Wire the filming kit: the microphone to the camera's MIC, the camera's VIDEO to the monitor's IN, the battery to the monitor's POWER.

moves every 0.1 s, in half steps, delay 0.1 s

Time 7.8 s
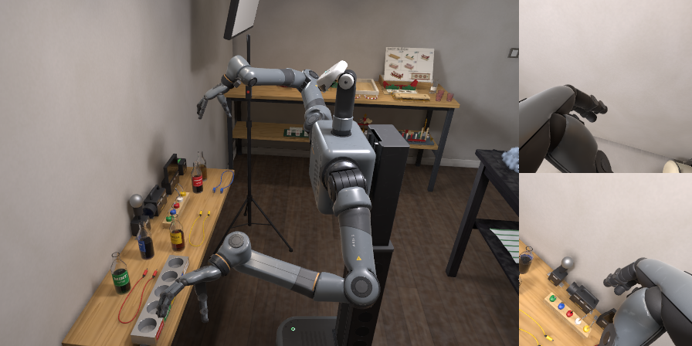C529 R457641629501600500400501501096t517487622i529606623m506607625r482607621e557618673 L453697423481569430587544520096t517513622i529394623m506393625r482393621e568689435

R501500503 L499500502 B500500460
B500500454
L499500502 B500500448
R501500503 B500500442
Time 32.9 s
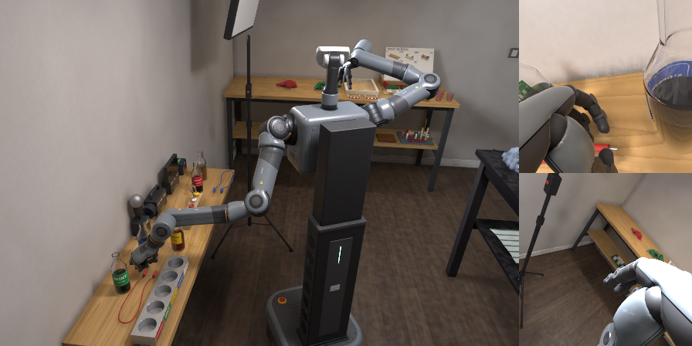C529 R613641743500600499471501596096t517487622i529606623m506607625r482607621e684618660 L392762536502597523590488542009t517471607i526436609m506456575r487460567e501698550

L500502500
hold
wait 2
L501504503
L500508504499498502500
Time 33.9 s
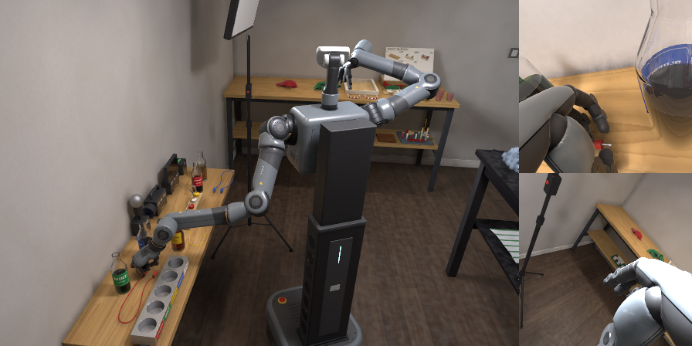C529 R613641743500600499471501596096t517487622i529606623m506607625r482607621e684618660 L392766537501597523589489543009t517471607i526436609m506456575r487460567e500699552

L500510500
L500508500
L500510500
L500510500
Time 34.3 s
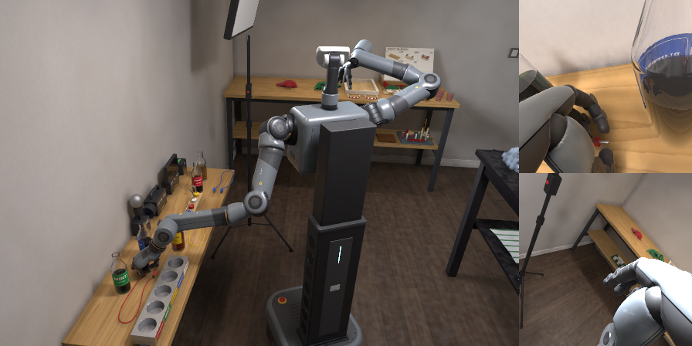C529 R613641743500600499471501596096t517487622i529606623m506607625r482607621e684618660 L392768537501597523589489543009t517471607i526436609m506456575r487460567e500700553

L500510500
L500510500
L500500500
hold
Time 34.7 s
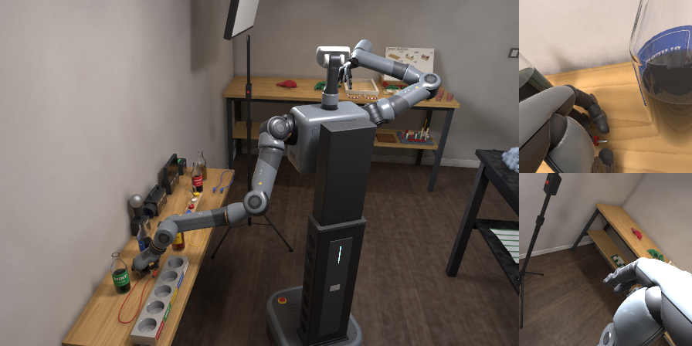C529 R613641743500600499471501596096t517487622i529606623m506607625r482607621e684618660 L392770537501597522589489543008t517471607i525437608m506456575r487460567e499700553

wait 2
Li500499501
hold
Lt500498500i500501501
Lt500495500i499505500
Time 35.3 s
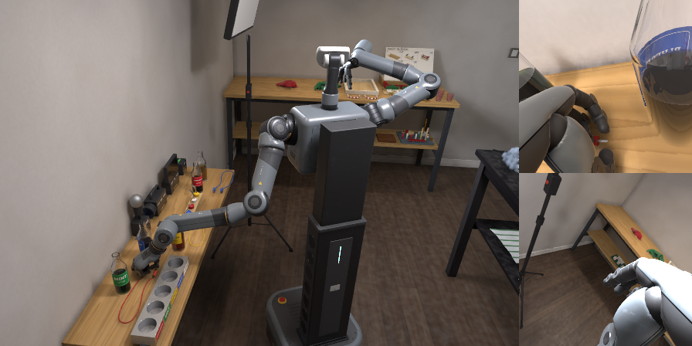C529 R613641743500600499471501596096t517487622i529606623m506607625r482607621e684618660 L392769537501597523589489543009t517471607i526436609m506456575r487460567e500700553

hold
Li499505500
Lt500498500i499505500
Li499505500
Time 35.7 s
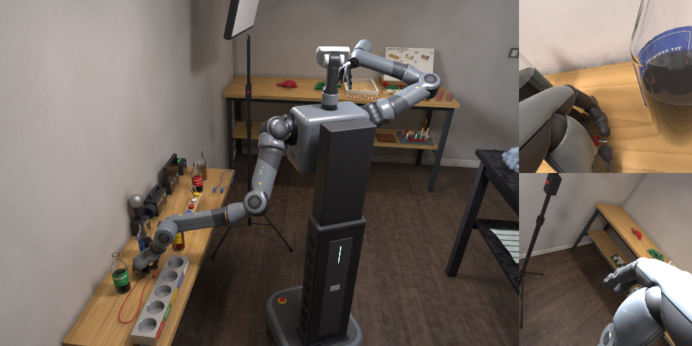C529 R613641743500600499471501596096t517487622i529606623m506607625r482607621e684618660 L392769537501597523589489543002t517467608i525441609m506456575r487460567e500700553

Lt500498500i499505500
Lt500497500i499505500
Lt500496500
Lt500496500
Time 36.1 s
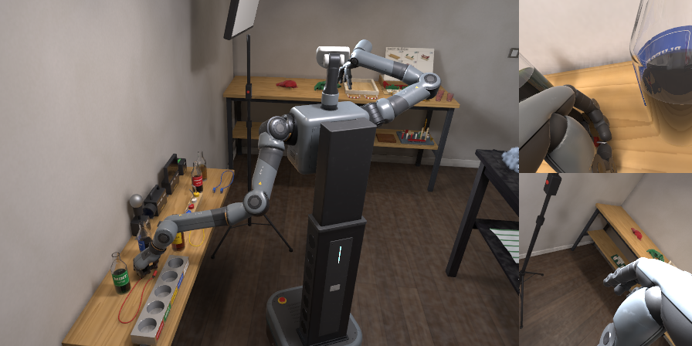C529 R613641743500600499471501596096t517487622i529606623m506607625r482607621e684618660 L392770537501597523589489543000t517465608i524447609m506456575r487460567e499700553

L500502500t500500499i500501499
Lt501498498i500503498m500500498r500500498
Lm500500497r500500497
L500502500t501497499i500503499
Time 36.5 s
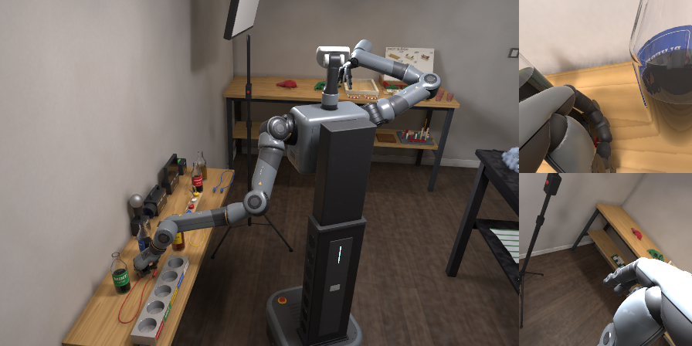C529 R613641743500600499471501596096t517487622i529606623m506607625r482607621e684618660 L392770537501597523589489543000t517463607i524449608m506456575r487460566e499700553

Li500503499m500500497r500500497
Lm500500497r500500497
Lt501497499m500500497
L502504501t501496499m500500497r500499498
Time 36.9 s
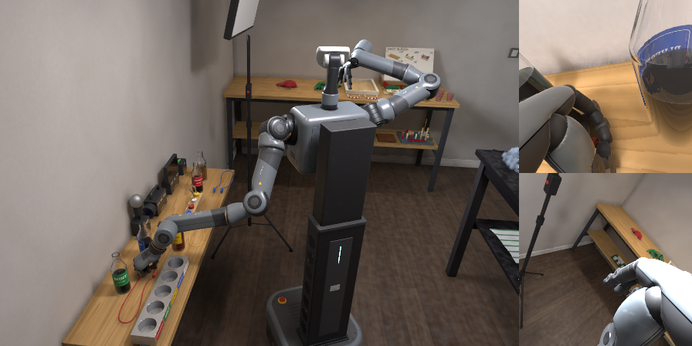C529 R613641743500600499471501596096t517487622i529606623m506607625r482607621e684618660 L392770537501597523589489543000t517463607i524450608m506456571r487460562e499700553

hold
hold
L500502500
hold
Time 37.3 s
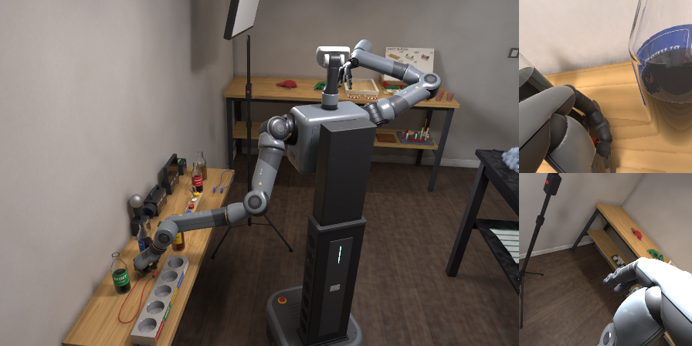C529 R613641743500600499471501596096t517487622i529606623m506607625r482607621e684618660 L392770537501597522589489543000t517462607i524450608m506456568r487459561e500700553

hold
L500500504
L501498509
L502500516
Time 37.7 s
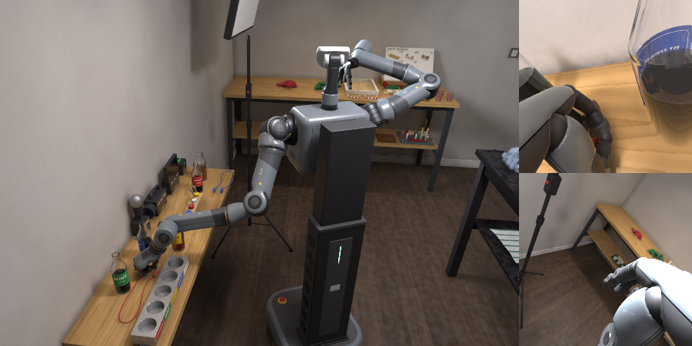C529 R613641743500600499471501596096t517487622i529606623m506607625r482607621e684618660 L392769537501597522589489543000t517462607i524450608m506456568r487459561e500700553

L504500521i500503498r500500499
L503500525t500498499m500500499
L503500525t500497499m500500498r500499498
L503500525i500503498m500500497r500499498
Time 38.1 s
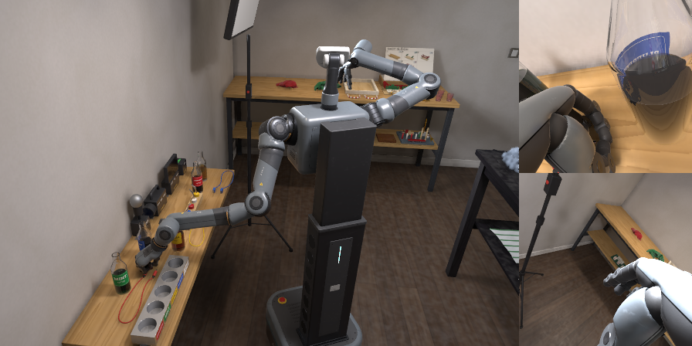C529 R613641743500600499471501596096t517487622i529606623m506607625r482607621e684618660 L393769541501597523589489544000t517460607i524451608m506456567r487459560e501702554

L503498525t501496499i500504498r500499498
L503500520m500499498r500499498
L502500516t502496498
L501500509t501498499i500502499m500499498r500499498
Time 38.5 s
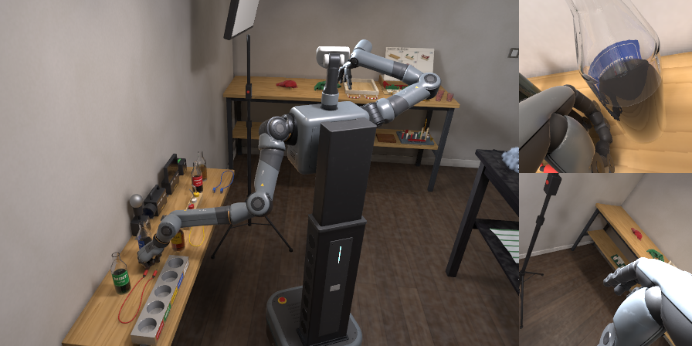C529 R613641743500600499471501596096t517487622i529606623m506607625r482607621e684618660 L393769547501597522589489543000t516460607i524451608m506456564r486457557e503703556

Lt501499499i500501499m500500501r500501501
Lt501500499i500500499m500501503r500501503
L500500500m500501504r500502504
hold
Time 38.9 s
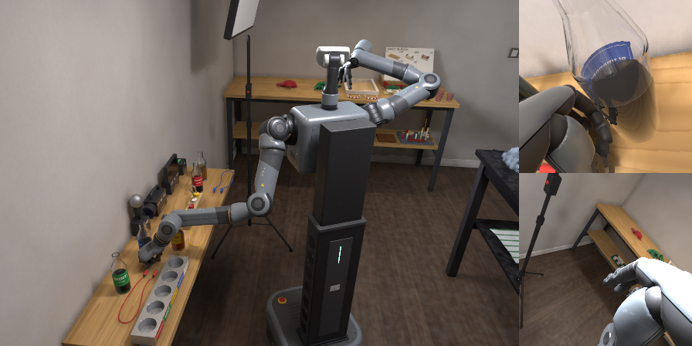C529 R613641743500600499471501596096t517487622i529606623m506607625r482607621e684618660 L394769548501597523589489543000t516461607i524450608m506455565r487458558e503703556

L501498498t500503500i500496500m500500503r500501503
L500494496t500510502i501488501m500500505r500501505
L499492491t500513502i501484501m500500507r500500506
L497490490t500511502i501487501r500500505
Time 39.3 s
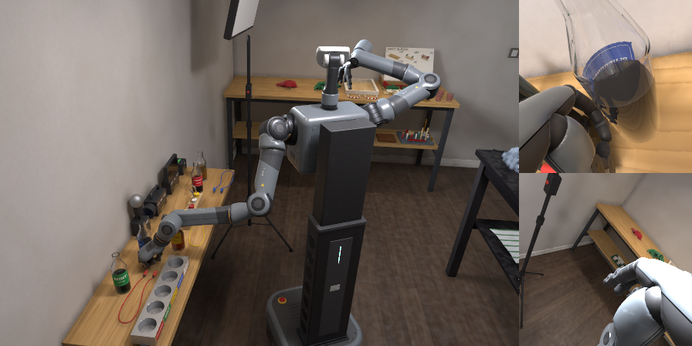C529 R613641743500600499471501596096t517487622i529606623m506607625r482607621e684618660 L394769547502597523589489543000t517464607i525446608m506456569r487459562e503703556

L498488488t501505499
L499488487i500498500
L499488482t500500499
L496488477498498499500
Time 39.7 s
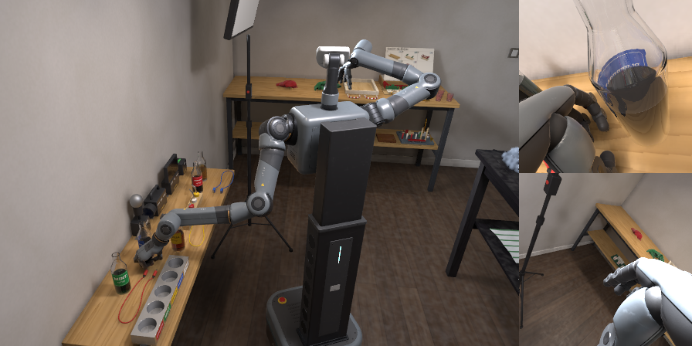C529 R613641743500600499471501596096t517487622i529606623m506607625r482607621e684618660 L393767545501597523589489543013t517474607i526433609m506456574r487459567e503702555

L497490471499492497500
L496494466500486496500
L497496464500482496500
L497496464500480496500
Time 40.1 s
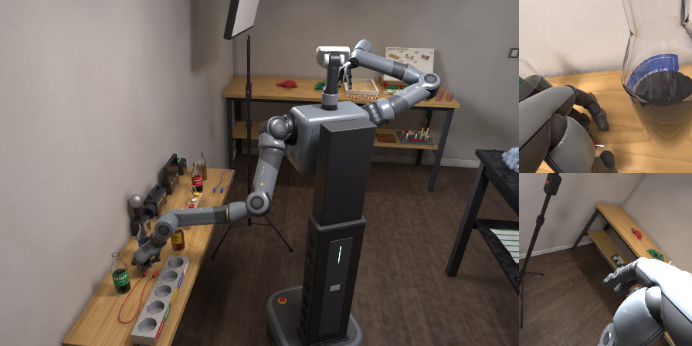C529 R613641743500600499471501596096t517487622i529606623m506607625r482607621e684618660 L393764539502597522586487549013t517474607i526433609m506456574r487459567e501701553

L497498471500482496500
L497498480499488497500
L500498489
hold
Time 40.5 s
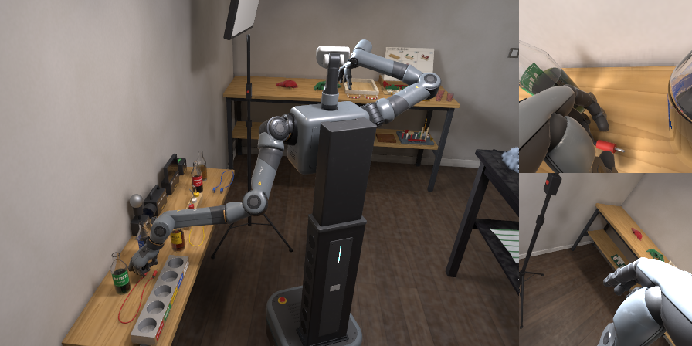C529 R613641743500600499471501596096t517487622i529606623m506607625r482607621e684618660 L392764532502597522579485559013t517474607i526433609m506456574r487459567e498700553

hold
hold
L500504500
L502508501500498500500
L502510501
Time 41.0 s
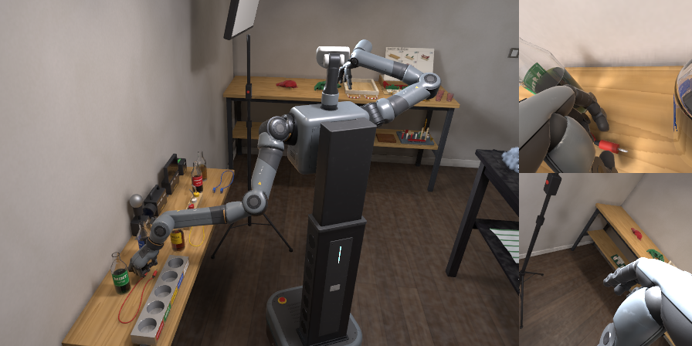C529 R613641743500600499471501596096t517487622i529606623m506607625r482607621e684618660 L392764532502598522579485559013t517474607i526433609m506456574r487459567e498700553

L502512501
L502512501
L502510501
L500510500
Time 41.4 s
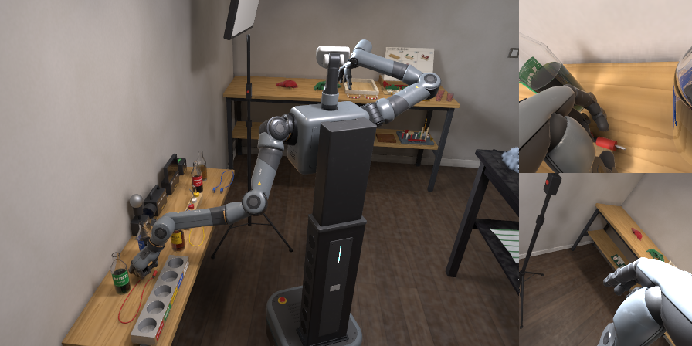C529 R613641743500600499471501596096t517487622i529606623m506607625r482607621e684618660 L392766532502598522579485560013t517474607i526433609m506456574r487459567e498701554

L500510500
L500510500
L500510500
L500510500
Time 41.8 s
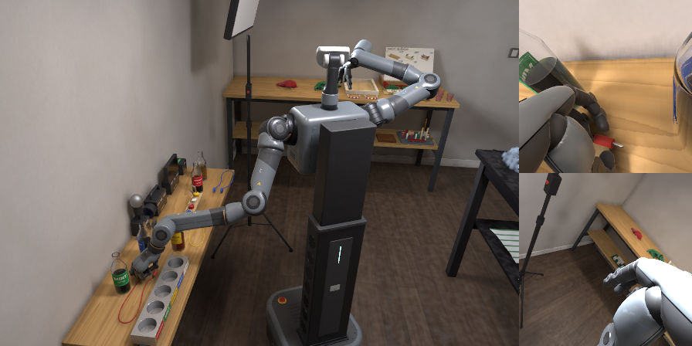C529 R613641743500600499471501596096t517487622i529606623m506607625r482607621e684618660 L393769532502597522579485560013t517474607i526433609m506456574r487459567e498701555

L500510500
L500500500i500499501
hold
Li500499501
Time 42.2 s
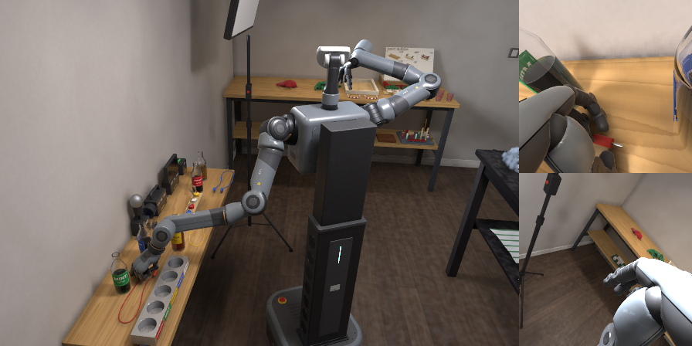C529 R613641743500600499471501596096t517487622i529606623m506607625r482607621e684618660 L392769532501598522579485560013t517474607i526434609m506456574r487459567e497701555

hold
hold
hold
Lt501498500i500502500
Lt500495500i499505500
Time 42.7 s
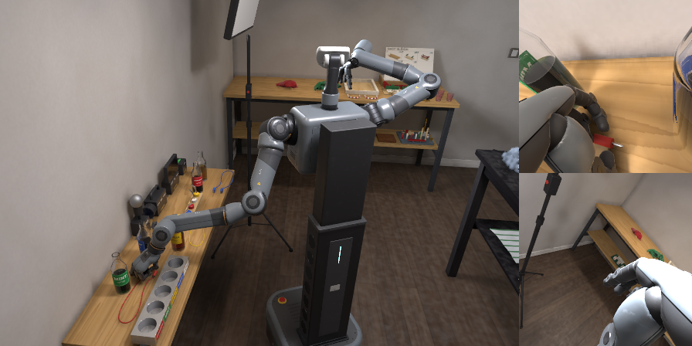C529 R613641743500600499471501596096t517487622i529606623m506607625r482607621e684618660 L392769532502598522579485560013t517474607i526433609m506456574r487459567e497701555

hold
L502500501i500505500
L502500501i499505500
Lt500499500i499505500
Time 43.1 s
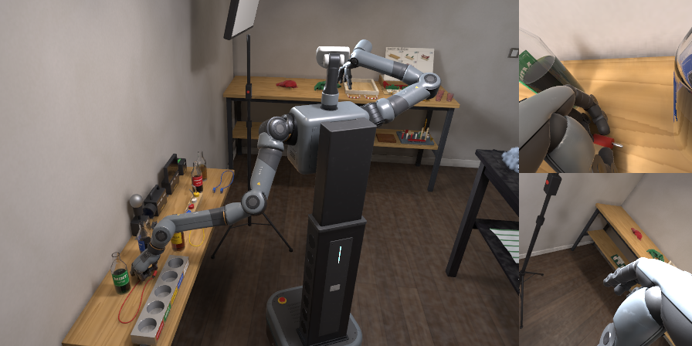C529 R613641743500600499471501596096t517487622i529606623m506607625r482607621e684618660 L392769532502598522579485560006t517470607i525438609m506456574r487459567e498701555

Lt500498500i499505500
Lt500497500i499505500
Lt501500499i500501499r500500499
L500502500t501497498i500502498m500500498r500500497
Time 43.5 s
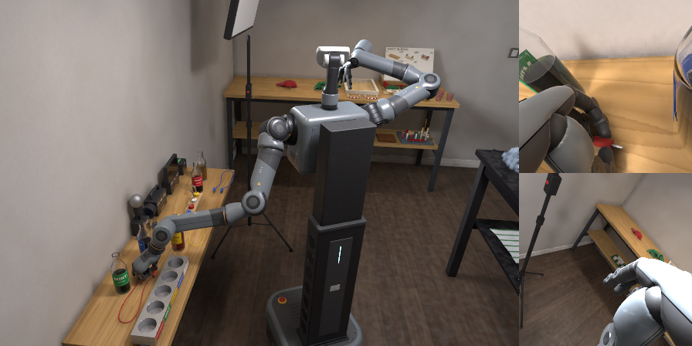C529 R613641743500600499471501596096t517487622i529606623m506607625r482607621e684618660 L393769532502598522579485560002t517469608i525444609m506456574r487459567e498701555

Lt501496498i500502498m500500497
Lt501495498i500504498r500500497
Lt500495499m500500497r500500497
Lm500500497r500500497
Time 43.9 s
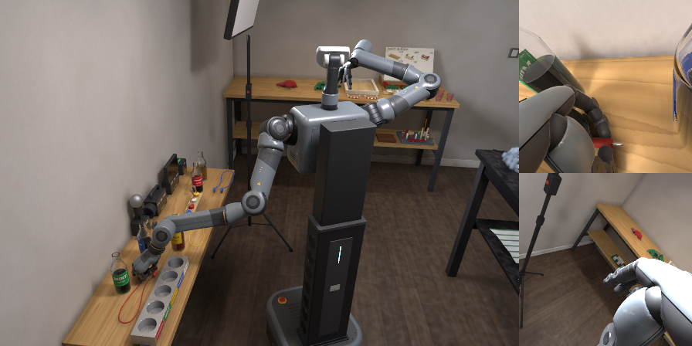C529 R613641743500600499471501596096t517487622i529606623m506607625r482607621e684618660 L393769532502598522579485560001t518468607i525444608m506456572r487459564e498701555

L500502500m500500497r500500497
Li500504499m500500497r500500497
Lt501498500i500502500m500500497
Lr500499499
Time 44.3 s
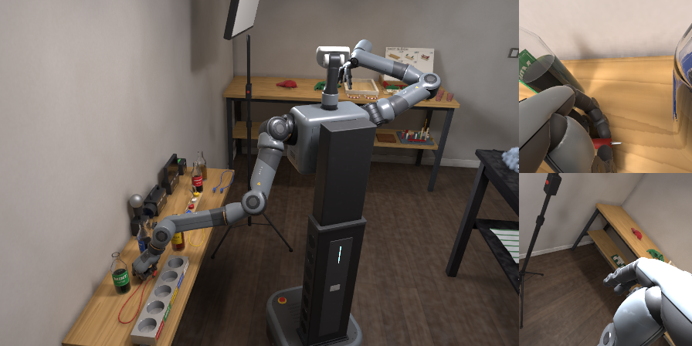C529 R613641743500600499471501596096t517487622i529606623m506607625r482607621e684618660 L393770532502598522579485560000t517467607i525445608m506456568r487459560e498701555

Lm500500501r500499501
Lt500498499m500500501
Lt500497499i500503499
Lm500500499r500500499
Lt501496498i500504498m500500498
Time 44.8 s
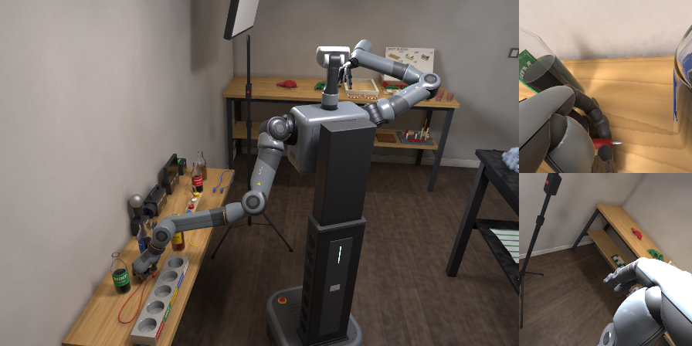C529 R613641743500600499471501596096t517487622i529606623m506607625r482607621e684618660 L393769532502598522579485560000t517467607i525445609m506456568r487458560e497701555

Lr500499498
L499502504m500499498r500499498
L497500507m500499498r500499498
L494498515500506500500
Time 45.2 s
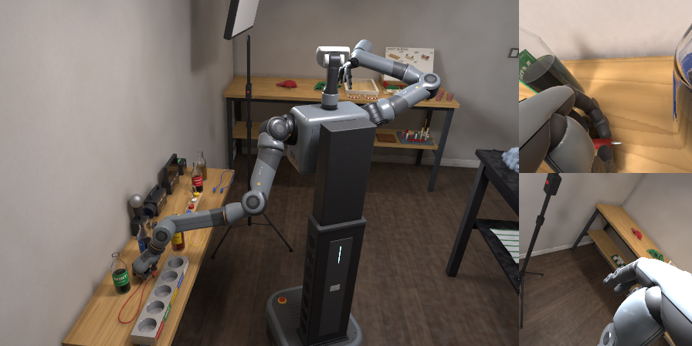C529 R613641743500600499471501596096t517487622i529606623m506607625r482607621e684618660 L392769532502598522579485560000t517467607i525445609m506456565r487457558e497701555

L491498518500510500500i500503499
L490498520500512500500t500498499i500502499m500501501r500501501
L490500520500512500500m500501502r500501502
L491500518500512500500m500501503r500501503
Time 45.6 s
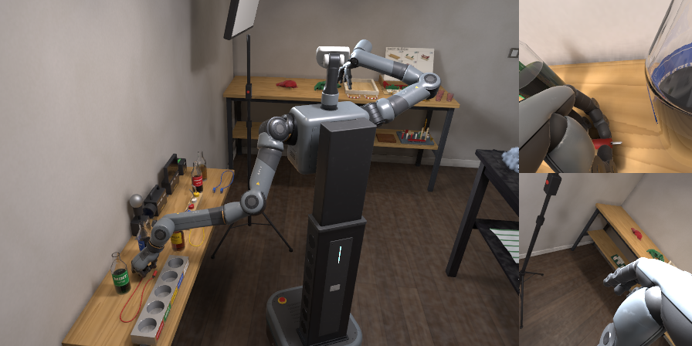C529 R613641743500600499471501596096t517487622i529606623m506607625r482607621e684618660 L391769536503598522582485555001t517467607i525445609m506455564r486457557e496701555

L491498518500512500500m500500503
L491500516500512500500
L495500513500508500500
L497500507500504500500
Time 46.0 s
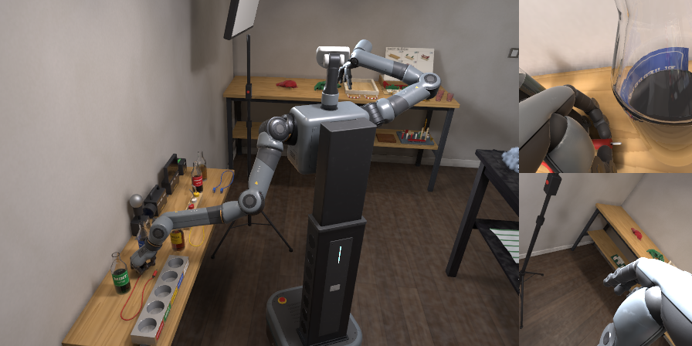C529 R613641743500600499471501596096t517487622i529606623m506607625r482607621e684618660 L389769540505598521587485547001t517468607i525445609m506456568r487458560e495700555

hold
hold
hold
Lt500499500i500501500
Lt499500500i500501500
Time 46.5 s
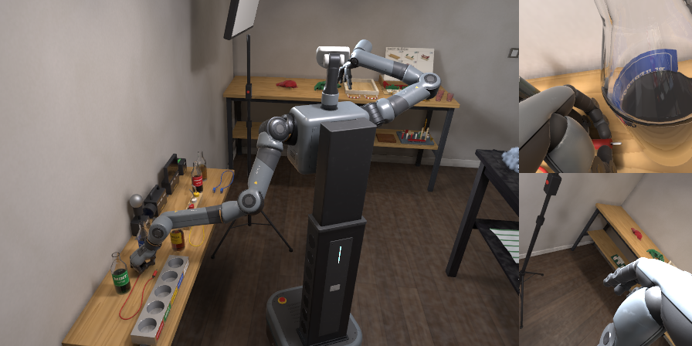C529 R613641743500600499471501596096t517487622i529606623m506607625r482607621e684618660 L388769541506598521588485546001t517468607i525445609m506456568r487458560e494700556

Lt500501500i500499500
Lt500502500i500498500
Lt500503500i500497500
Lt500503500i500497500
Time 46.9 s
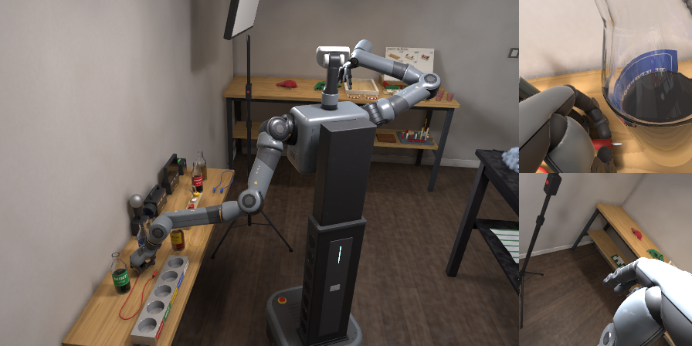C529 R613641743500600499471501596096t517487622i529606623m506607625r482607621e684618660 L388769541506598521588485546002t516469607i525444609m506456568r487458560e494700555

Lt501505500i501492500m500500503r500501502
Lt501502500m500501505r500501504
Li501493500m500500505r500501505
Lm500500504
